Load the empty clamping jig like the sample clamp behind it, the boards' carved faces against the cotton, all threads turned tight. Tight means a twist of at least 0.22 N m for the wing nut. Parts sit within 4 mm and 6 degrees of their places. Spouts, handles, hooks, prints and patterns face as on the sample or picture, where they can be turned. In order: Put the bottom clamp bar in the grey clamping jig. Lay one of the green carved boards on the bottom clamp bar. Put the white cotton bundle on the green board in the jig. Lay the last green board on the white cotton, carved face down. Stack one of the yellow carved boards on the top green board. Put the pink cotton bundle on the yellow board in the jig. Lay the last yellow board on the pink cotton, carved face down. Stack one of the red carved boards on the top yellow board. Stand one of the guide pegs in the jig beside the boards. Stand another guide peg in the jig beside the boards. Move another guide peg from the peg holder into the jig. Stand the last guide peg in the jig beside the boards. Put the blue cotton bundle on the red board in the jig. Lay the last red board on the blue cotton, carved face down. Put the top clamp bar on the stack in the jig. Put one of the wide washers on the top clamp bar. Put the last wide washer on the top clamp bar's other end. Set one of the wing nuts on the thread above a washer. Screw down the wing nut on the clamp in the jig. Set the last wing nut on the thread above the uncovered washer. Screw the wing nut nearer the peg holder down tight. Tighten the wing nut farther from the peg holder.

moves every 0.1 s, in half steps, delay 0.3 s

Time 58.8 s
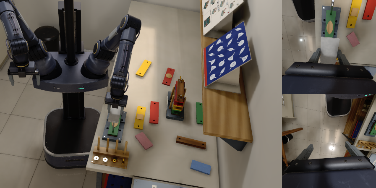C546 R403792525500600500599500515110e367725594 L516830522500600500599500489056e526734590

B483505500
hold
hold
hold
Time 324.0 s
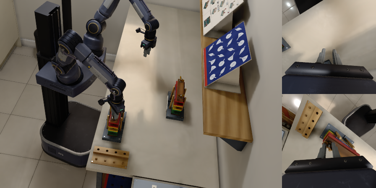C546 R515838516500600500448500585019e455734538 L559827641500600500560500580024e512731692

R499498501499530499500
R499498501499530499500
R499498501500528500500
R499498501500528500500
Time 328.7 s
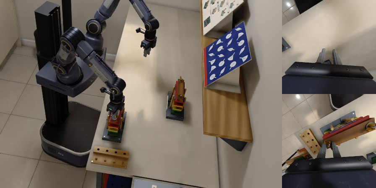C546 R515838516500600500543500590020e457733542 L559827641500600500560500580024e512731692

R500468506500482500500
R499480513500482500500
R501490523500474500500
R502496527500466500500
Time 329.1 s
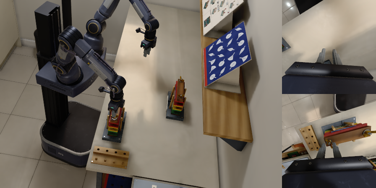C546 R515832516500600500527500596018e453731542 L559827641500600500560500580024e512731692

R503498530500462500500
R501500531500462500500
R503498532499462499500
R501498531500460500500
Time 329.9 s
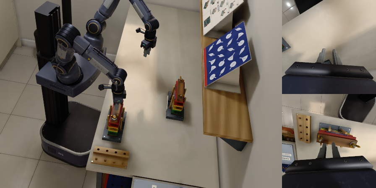C546 R516830527500600500479500598018e451730544 L559827641500600500560500580024e512731692

R501498531500460500500
R501498531500460500500
R503498530500462500500
R501500531500460500500
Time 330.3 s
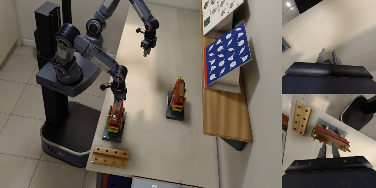C546 R517830533500600499452501588018e451730544 L559827641500600500560500580024e512731692

R503500532500460500500
R503498532500460500500
R501498531500460500500
R501500531500462500500
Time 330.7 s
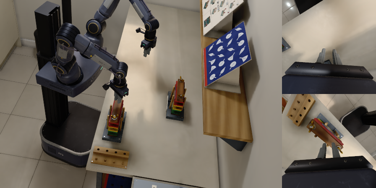C546 R518830539500600499429501570018e451730545 L559827641500600500560500580024e512731692

R501500531500460500500
R503498530500462500500
R501498528500464500500
R501500525500468500500
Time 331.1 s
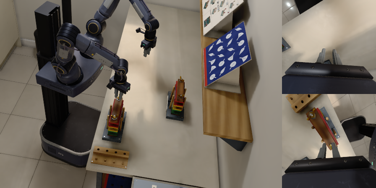C546 R519831546500600499412501548018e452730545 L559827641500600500560500580024e512731692

R501510517500478500500
R499518510500488500500
R499516504
hold
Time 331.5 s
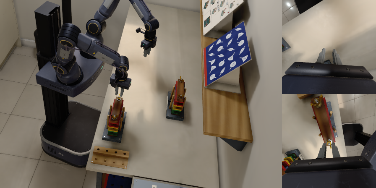C546 R519831551500600499403500525018e453730545 L559827641500600500560500580024e512731692

hold
hold
hold
hold
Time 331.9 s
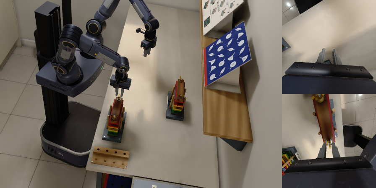C546 R519833552500600499402500522018e455731544 L559827641500600500560500580024e512731692

hold
R499508501500502500500
R499518501500504500500
R499524504500506500500
R499520504501506499500
R499512504
R499504501500502500500
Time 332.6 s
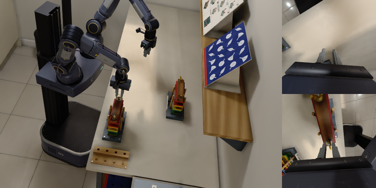C546 R520836552500600499403500524018e457731544 L559827641500600500560500580024e512731692

hold
hold
R497498500500542500500
R497498500500582500500
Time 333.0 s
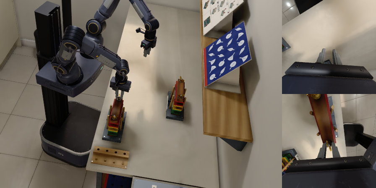C546 R520838553500600500403500526018e458732544 L559827641500600500560500580024e512731692

R499498501500604500500
R500500500500604500500
R497500500500606500500
R497500500500606500500
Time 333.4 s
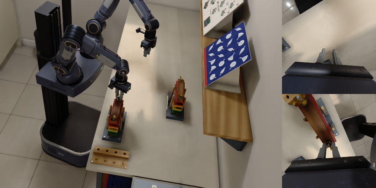C546 R520838552500600500425500566019e458731546 L559827641500600500560500580024e512731692

R497500500500606500500
R497500500500604500500
R496500502500604500500
R496500502500594500504
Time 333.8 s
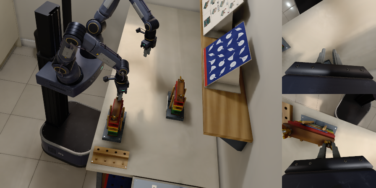C546 R520838552500600500490500599019e459730549 L559827641500600500560500580024e512731692

R497498503500548500500
R497498503500498500500
R499498501500468500500
R499498499500462500500
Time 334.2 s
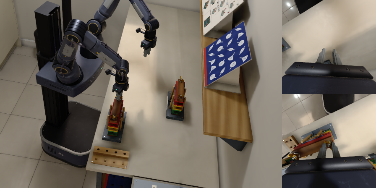C546 R520838552500600500547500588023e460729552 L559827641500600500560500580024e512731692

R500496500500462500500
R499496501500462500500
R499488501500462500500
R497482500500454500500
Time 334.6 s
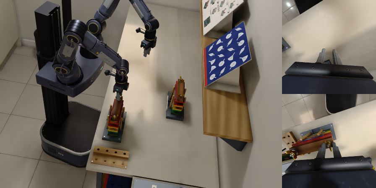C546 R520838552500600500524500597023e460729551 L559827641500600500560500580024e512731692

R497484500500430500500
R497492500500402500500
R499496501500386500500
R500498500500384500500
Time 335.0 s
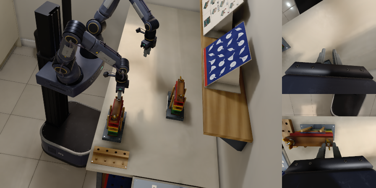C546 R520835552500600500488500599023e457729550 L559827641500600500560500580024e512731692

R499498499500384500500
R497498500500384500500
R497498500500382500500
R499500501500382500495
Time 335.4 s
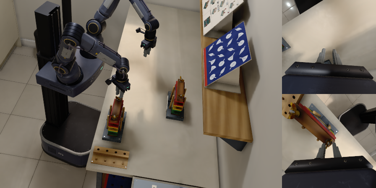C546 R520835552500600500420500560023e457730546 L559827641500600500560500580024e512731692

R499500501500384500500
R499500501500384500500
R497498500500382500500
R497498500500384500500
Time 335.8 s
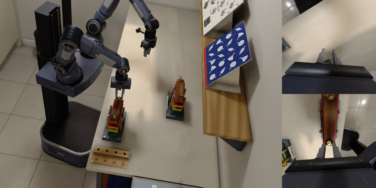C546 R520835552500600500402500481018e456732543 L559827641500600500560500580024e512731692

R497498500500384500500
R499502501500394500500
R499512501500446500500
R499522501501502499500
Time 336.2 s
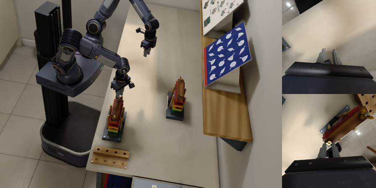C546 R520835552500600500449500414018e455734539 L559827641500600500560500580024e512731692

R497518500501518499500
R497506500500510500500
hold
hold
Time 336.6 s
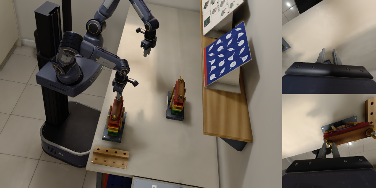C546 R520838552500600500465500406018e457735537 L559827641500600500560500580024e512731692

R499498501500538500500
R499498501500576500500
R497498503500592500500
R497498503500596500500
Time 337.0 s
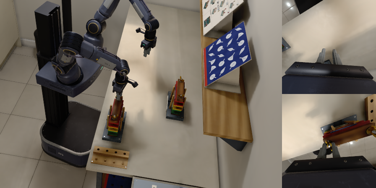C546 R520838552500600500455500410018e457735538 L559827641500600500560500580024e512731692

R497498503500594500500
R499498504500596500500
R499498504500594500500
R497498503501594499500
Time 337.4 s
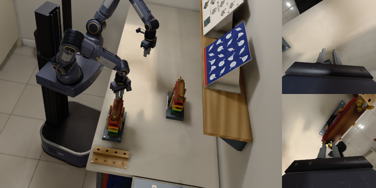C546 R520838552500600500410500457019e457733541 L559827641500600500560500580024e512731692

R497498503501594499500
R499498504500590500500
R499498504500568500500
R499498501500546500500
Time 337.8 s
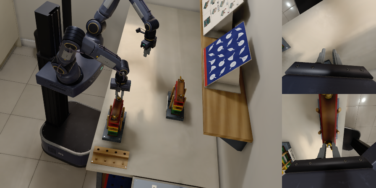C546 R520838552500600500403500523019e458732544 L559827641500600500560500580024e512731692

R499498501500526500500
R499498501500514500500
R499498501501510499500
R499498501501510499500
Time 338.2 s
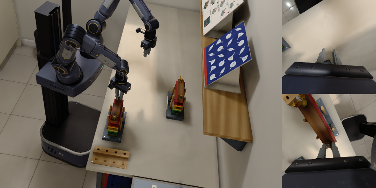C546 R520838552500600500417500556019e458731546 L559827641500600500560500580024e512731692

R499498501500510500500
R499498501500510500500
R499498501500516500500
R499500501500524500500
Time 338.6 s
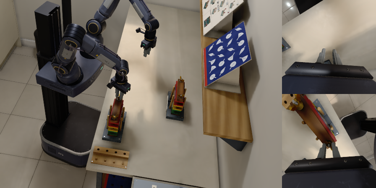C546 R520838552500600500421500561019e458731546 L559827641500600500560500580024e512731692

R499500501500528500500
R499498501500528500500
R497498500500494500500
hold
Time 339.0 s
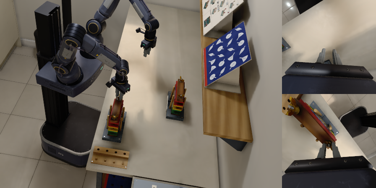C546 R520838552500600500431500572021e459730547 L559827641500600500560500580024e512731692

hold
hold
hold
R497498500500510500500
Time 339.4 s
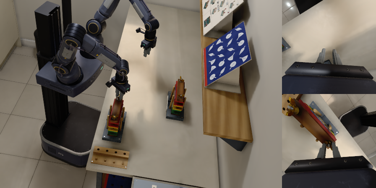C546 R520838552500600500428500570020e459731547 L559827641500600500560500580024e512731692

R497498500500516500500
R497498500500514500500
hold
hold
R497498500500498500510
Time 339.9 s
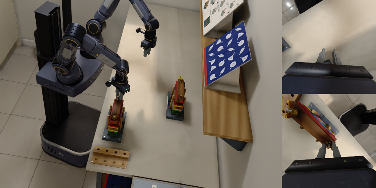C546 R520838552500600500432500574021e459730547 L559827641500600500560500580024e512731692

R497498500500492500500
R499492501500482500500
R499482501500474500500
R496460502500474500500
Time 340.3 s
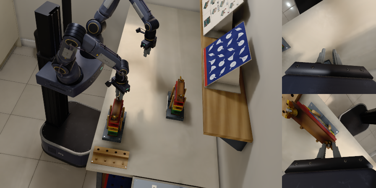C546 R520838552500600500430500572024e458730547 L559827641500600500560500580024e512731692

R493438502500478500539
R489416503500488500500
R487408505
R487422505
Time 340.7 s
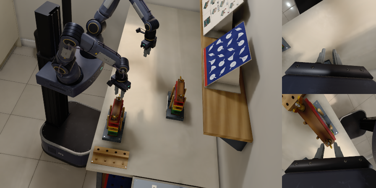C546 R519831552500600500419500559045e454729547 L559827641500600500560500580024e512731692

R490450505
R496476502
hold
hold
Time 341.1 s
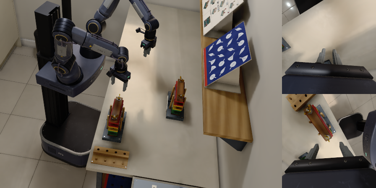C546 R517816553500600500418500557070e445727550 L559827641500600500560500580024e512731692

hold
hold
hold
hold
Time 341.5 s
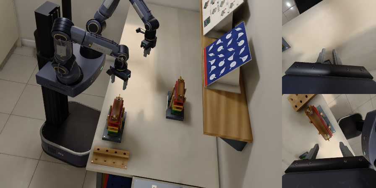C546 R517815553500600500418500557070e444727550 L559827641500600500560500580024e512731692

hold
hold
hold
hold
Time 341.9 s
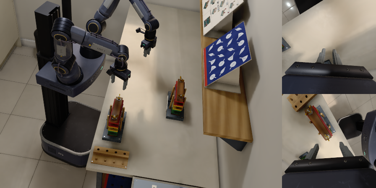C546 R517815553500600500418500557070e444727550 L559827641500600500560500580024e512731692

hold
hold
hold
hold
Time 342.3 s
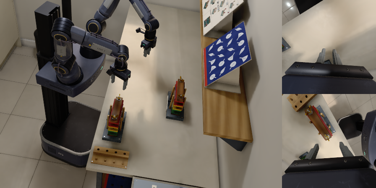C546 R517815553500600500418500557070e444727550 L559827641500600500560500580024e512731692

done
